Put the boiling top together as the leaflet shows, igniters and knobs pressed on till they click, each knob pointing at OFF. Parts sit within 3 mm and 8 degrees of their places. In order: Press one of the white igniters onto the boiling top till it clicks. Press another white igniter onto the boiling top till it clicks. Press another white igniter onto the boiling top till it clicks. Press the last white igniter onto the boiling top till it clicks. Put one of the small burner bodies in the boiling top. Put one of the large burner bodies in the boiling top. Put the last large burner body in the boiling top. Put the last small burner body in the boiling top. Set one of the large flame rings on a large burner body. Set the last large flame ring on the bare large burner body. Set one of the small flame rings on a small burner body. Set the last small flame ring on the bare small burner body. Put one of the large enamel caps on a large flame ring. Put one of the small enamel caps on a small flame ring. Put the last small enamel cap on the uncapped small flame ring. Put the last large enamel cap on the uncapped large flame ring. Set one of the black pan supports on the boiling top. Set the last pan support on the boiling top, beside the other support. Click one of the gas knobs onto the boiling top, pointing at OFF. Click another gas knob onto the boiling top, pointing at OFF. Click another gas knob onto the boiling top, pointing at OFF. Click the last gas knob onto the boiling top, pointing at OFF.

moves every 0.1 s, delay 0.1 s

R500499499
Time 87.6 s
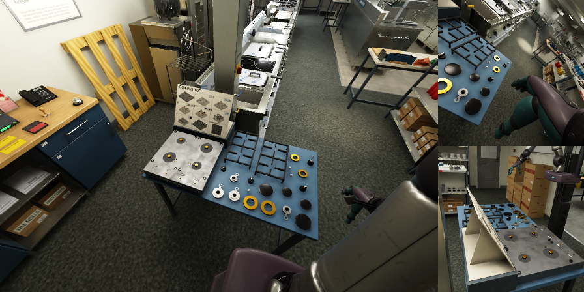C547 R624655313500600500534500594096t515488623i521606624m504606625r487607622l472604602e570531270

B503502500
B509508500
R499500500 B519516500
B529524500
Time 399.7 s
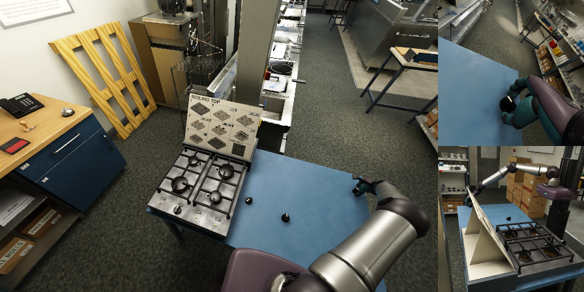C547 R694712358500600500564500577039t515520624i523573625m506574625r490540566l478539560e622611288

Rt500503500i500497500m500496500
Rt500503500i500497500m500496500
Rt500504500i500496500m500496500
Ri500499500m500499500
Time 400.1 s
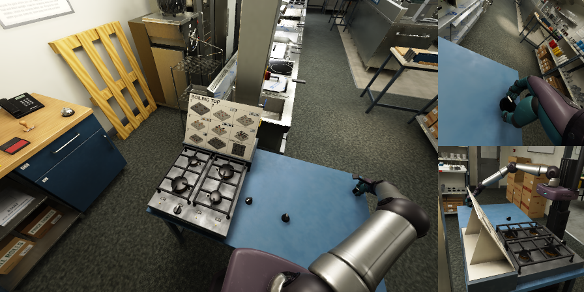C547 R694712358500600500564500577032t515522625i524570625m506569625r490540566l478539560e622611288

Rt501513497i499496499m500496498r500500498l501501498
Rt501522494i499492498m499491497r500500497l501500497
R499494499t502523493i499490497m499489496r500500497l501500497
R498486499t502523493i499488497m500488496r500500497l501500497
R496472497500501500500m500488496r500500497
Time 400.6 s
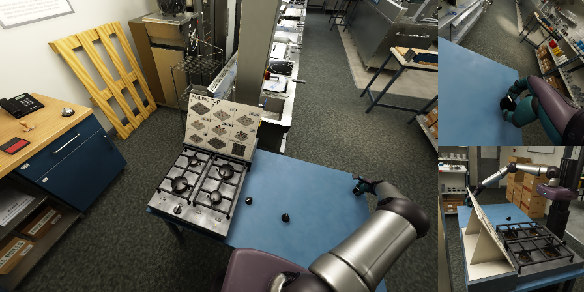C547 R694712358500600500564500577030t515525624i524570625m506569625r490540563l479539557e622609288

R491459493500503500500r500500497l500500498
R482451486500506500500r500500497l500500498
R471451478500510500500
R461458470499513500500r500501497l500501498
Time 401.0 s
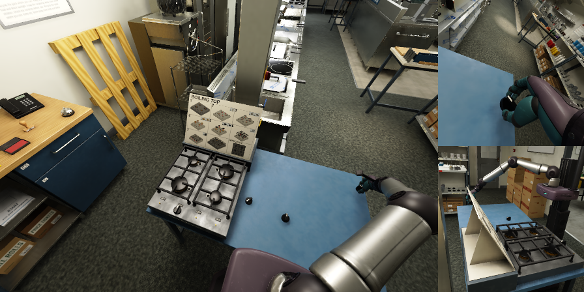C547 R690699355500600500567500574029t515525624i524570625m506569625r491540560l479539554e620590287

R455467464499515500500
R451475460499516500500
R450482458499516500500r499501499l500501499
R450487459500516500500
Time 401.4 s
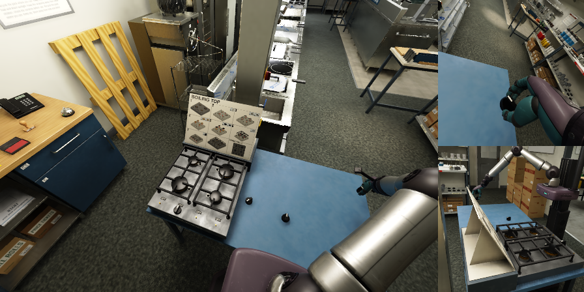C547 R674687342501600500580499560029t515525624i524570625m506569625r490541557l479540552e608568289

R450492460500515501500
R456495464499512501500r500501499l500501499
R465498471
R477499481499503500500
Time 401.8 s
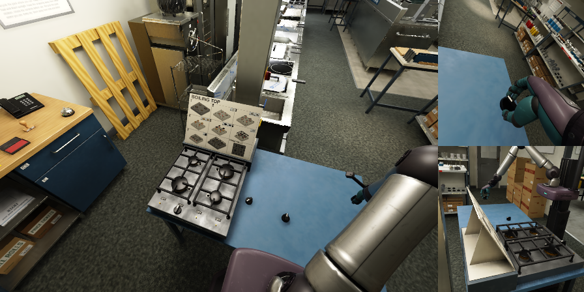C547 R661685331500600500588500548029t515525624i524570625m506569625r490542556l478542551e597558291

R487500490
hold
hold
hold
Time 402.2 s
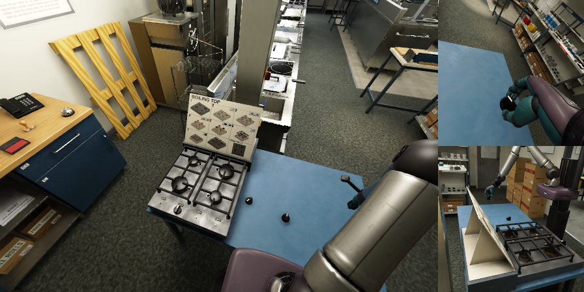C547 R656685327500600500589500546029t515525624i524570625m506569625r490542556l478542551e596556291

hold
R500499499
R501499499
hold
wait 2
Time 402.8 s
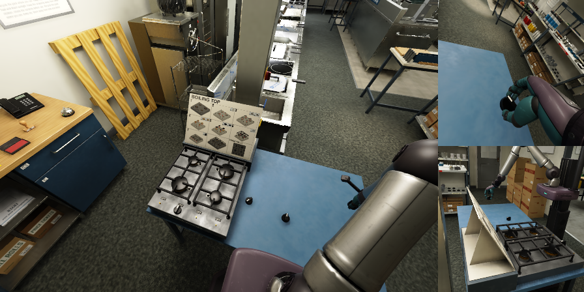C547 R657685327500600500589500546029t515525624i524570625m506569625r490542556l478542551e596556291

hold
B499504500
B497512500
B495521500
B492530500
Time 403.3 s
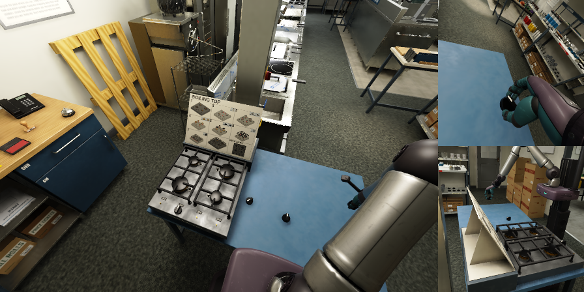C547 R656685327500600500589500546029t515525624i524570625m506569625r490542556l478542551e593556291

B490538501
B488545501
B487551501
B485557500
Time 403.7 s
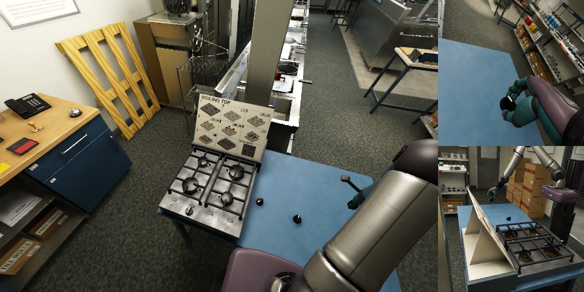C547 R656685327500600500589500547029t515525624i524570625m506569625r490542556l478542551e592556291

B484563501
B482567501
B482569501
B481571501
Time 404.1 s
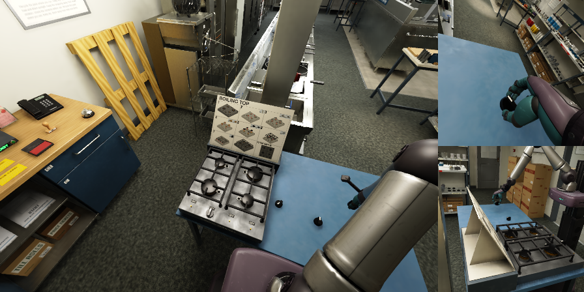C547 R656685327500600500589500547029t515525624i524570625m506569625r490542556l478542551e592556291

B481572501
B481571501
B482569501
R500500499 B483567501
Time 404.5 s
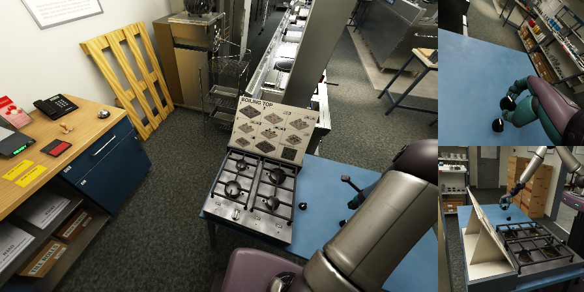C547 R657685327500600500589500546029t515525624i524570625m506569625r490542556l478542551e592556291

B484563500
B485559500
B486553501
B488546501
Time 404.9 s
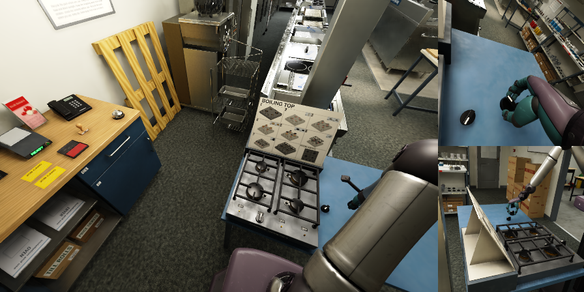C547 R657685327500600500589500546029t515525624i524570625m506569625r490542556l478542551e593557291

B490539501
B492531500
B494523500
B496514500
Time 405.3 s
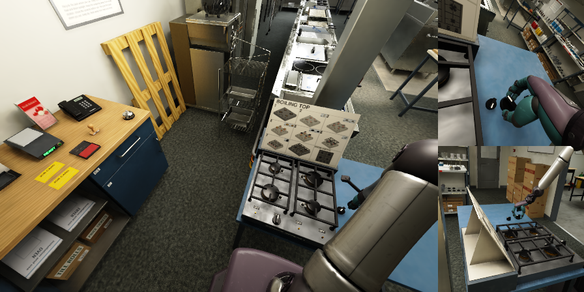C547 R657685327500600499589500546029t515525624i524570625m506569625r490542556l478542551e596557291

hold
hold
hold
hold
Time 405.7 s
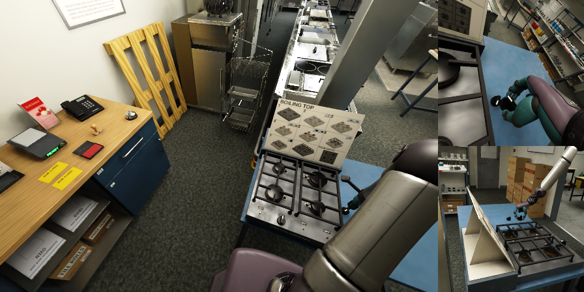C547 R657685327500600500589500546029t515525624i524570625m506569625r490542556l478542551e596557291

hold
hold
hold
R499498498
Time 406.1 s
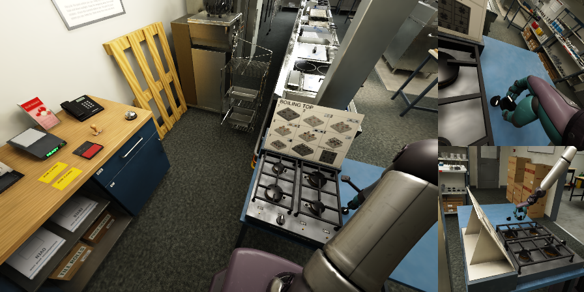C547 R657685327500600500589500546029t515525624i524570625m506569625r490542556l478542551e596557291

R495493495500501500500
R488488489500502500500
R475485478500507500500
R463487466500512500500
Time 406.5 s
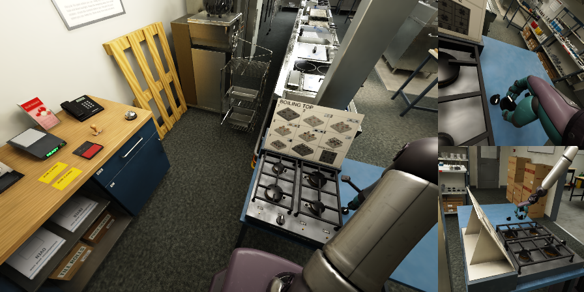C547 R653682324500600500590500544029t515525624i524570625m506569625r490542556l478542551e592553290

R453491458500516500500
R449495454500518500500
R448500453500518500500
R449504453500519500500
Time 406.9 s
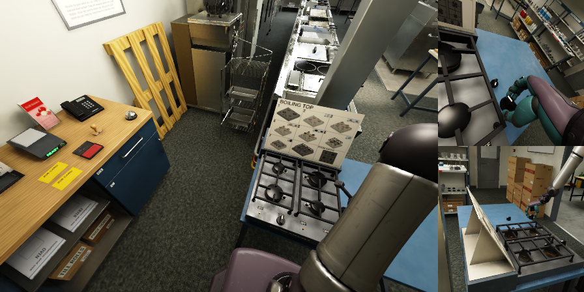C547 R637680310500600500597500526029t515525624i524570625m506569625r490542556l478542551e580547291

R452514455499517500500i498487497r500501500
R457522460499516500500
R470528472
R484527484500506500500
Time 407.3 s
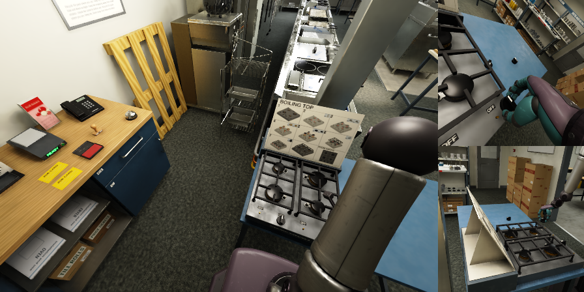C547 R623686297500600500600500508029t515525624i523569625m506569625r490543556l478542551e577549296

R495519493
hold
R499503499
hold
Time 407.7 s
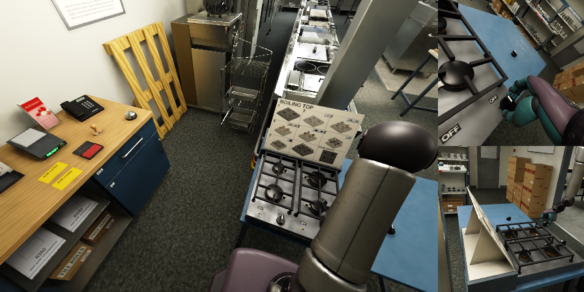C547 R621691295500600500600500506029t515525624i523569625m506569625r490543556l478542551e581553299

hold
hold
R499501501
R497502502500501500500
R495504502
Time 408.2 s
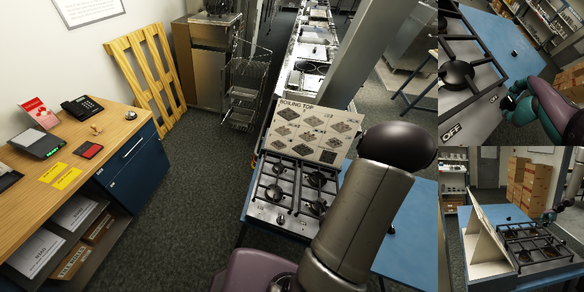C547 R621692296500600500600500506029t515525624i523569625m506569625r490543556l478542551e581554299

R495505502500501500500
R497504501500501500500
hold
hold
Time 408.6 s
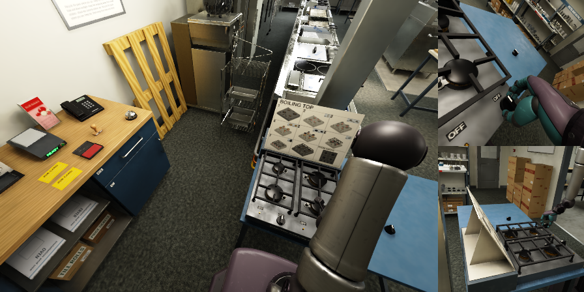C547 R620693296500600500600500504029t515525624i523569625m506569625r490543556l478542551e580555301

R500500498
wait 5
R500501498
R500503498
R500505498
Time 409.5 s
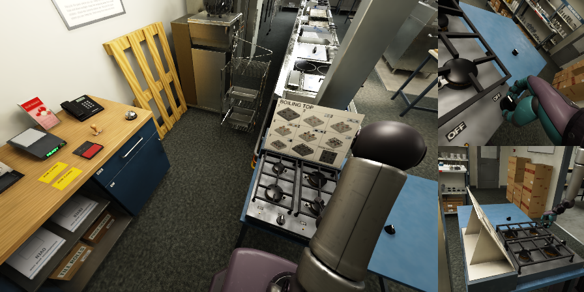C547 R620693296500600500600500504029t515525624i523569625m506569625r490543556l478542551e581556301

R500505499
R500505500
R500506499
R500506499
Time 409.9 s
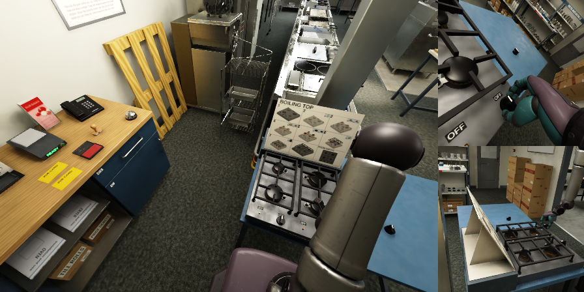C547 R620695296500600500600500504029t515525624i523569625m506569625r490543556l478542551e582558302

R500504499
R500502499
hold
hold
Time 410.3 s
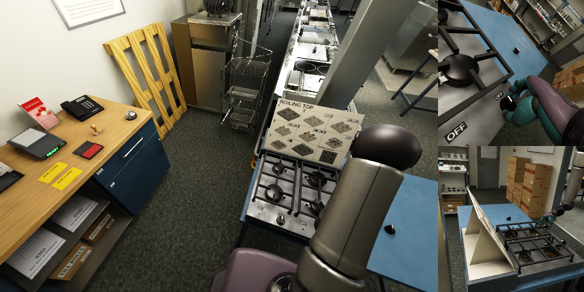C547 R620697296500600500600500504029t515525624i523569625m506569625r490543556l478542551e583559303

hold
R500501499t503532488i498484495m500484494
R500504499t503534487i498483495m499483494
R500507499t503536486i498482495m499482493
R500508499
R500509499
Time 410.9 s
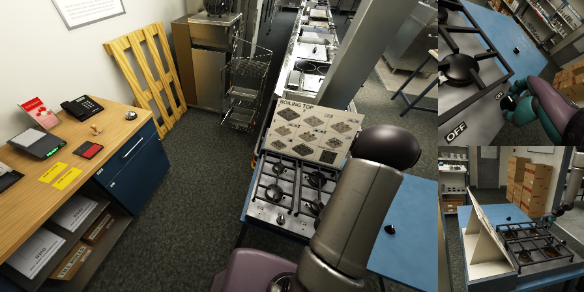C547 R620697296501600500600499504028t515525624i523569625m505568625r490543556l478542551e584560304

R499508499
hold
hold
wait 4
R500499499t502519495i499491498m500491497
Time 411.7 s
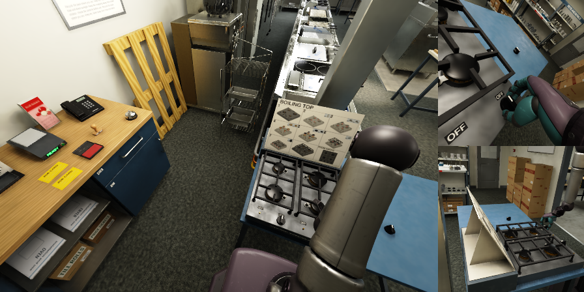C547 R620698296501600500600499504028t515525624i524569625m505568624r490543556l478542551e584560304

Rt500501500i500499500m500499500
R500499499t500498500i500502500m500502500
R500498498500500501500t500496500i500504500m500504500
R499491498t500490500i500510500m500510500r500499502l500499501
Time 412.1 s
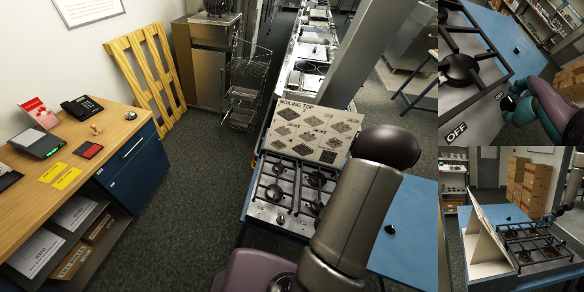C547 R620697296500600500600500504034t515522624i524571625m505571625r490543556l478542551e583559303

R501481499t500490500i500510500m501510500r500498504l500500503
R509468501t500494500i500505500m501506500r500499503l500499504
R520460502t500499500r500499506l501497504
R537464504l501498505
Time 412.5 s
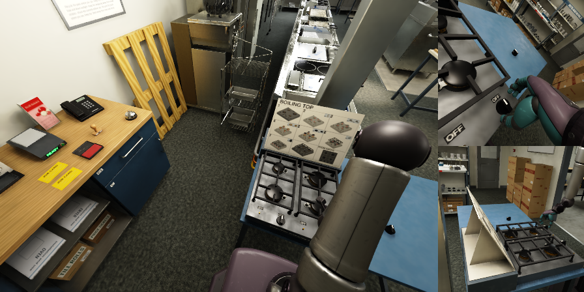C547 R623689296500600500600500504051t515513624i524580625m506580625r490541561l478540555e578551298

R551473506r500499505
R562485507500501500500r500500502
R566492508r500500502l500500502
R566497508
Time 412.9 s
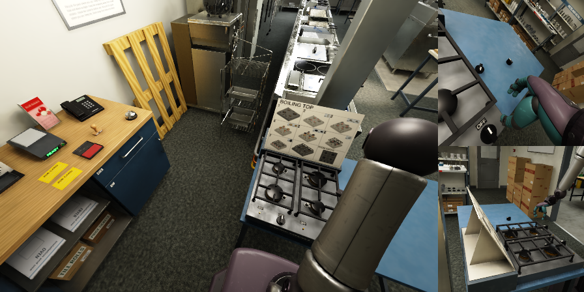C547 R641682299499600500600501503051t515514624i524579625m506580625r490540565l479539559e580549295

R566499508500501500500
R566499508
R566500508500502499500
R566501508
